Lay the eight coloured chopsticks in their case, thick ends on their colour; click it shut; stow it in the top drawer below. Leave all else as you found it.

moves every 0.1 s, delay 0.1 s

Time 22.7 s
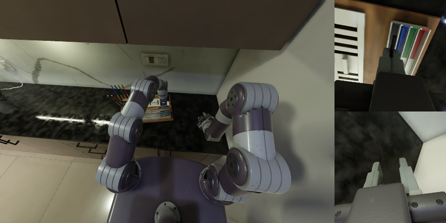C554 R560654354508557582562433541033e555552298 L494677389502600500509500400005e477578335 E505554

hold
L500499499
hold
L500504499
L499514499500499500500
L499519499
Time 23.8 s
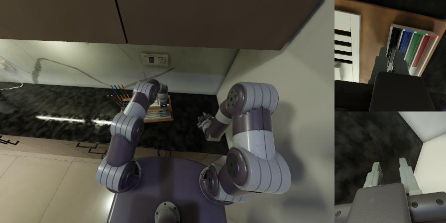C554 R560654354508557582562433541033e555552298 L494685389502600500510500400015e478583337 E505554

L497490499503497500500
L491475497506493498500
L484464494511487496519
L475463491516480494500
L470467490520475492500
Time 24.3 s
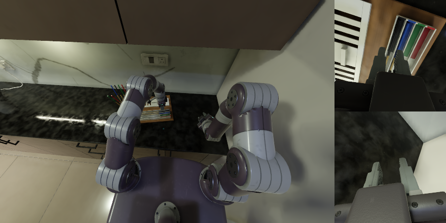C555 R560654354508557582562433541033e554552298 L490675388505599512523511403033e475572333 E505554

L467472490521473491500
L469478491519475491500
L472482492517478491500
L474485493515481491500
L471485493517480489500
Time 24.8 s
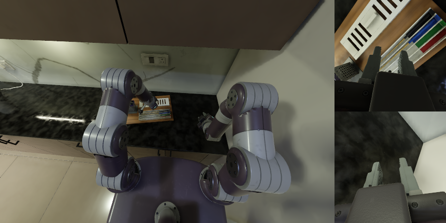C554 R560654354508557582562433541033e555552299 L475663384507588548565532431034e465555319 E505554

L468484492520478487500
L466483490521477485500
L464484490522477485500
L463485491522477485500
L463486492523478485500
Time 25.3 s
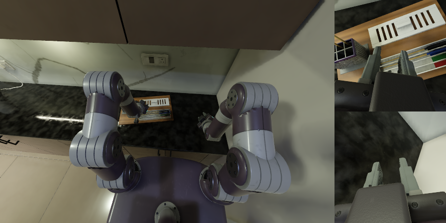C554 R560654354508557582562433541033e555552299 L458655380501564577592529474034e458552312 E505554

L462487492524479484500
L460488490525480484500
L458488490526481485500
L456488490527482485500
L455490491527484486500
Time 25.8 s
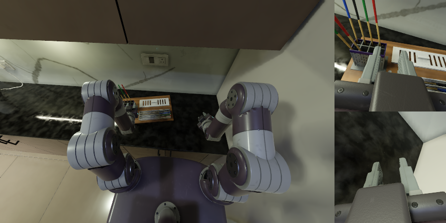C554 R560654354508557582562433541033e555552299 L437648375483528595599502517034e449562314 E505554

L455492492525485488500
L461494494521488491500
L469496496516491494500
L481498497509494497500
Le505507478
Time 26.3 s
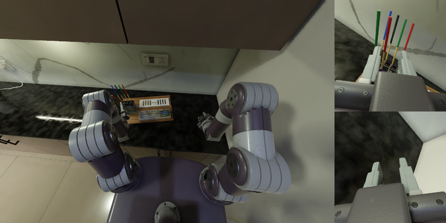C554 R560654354508557582562433541033e555552299 L418645372465498594591475533034e439577318 E505554

hold
Le507502480
hold
hold
L494495509500500501482
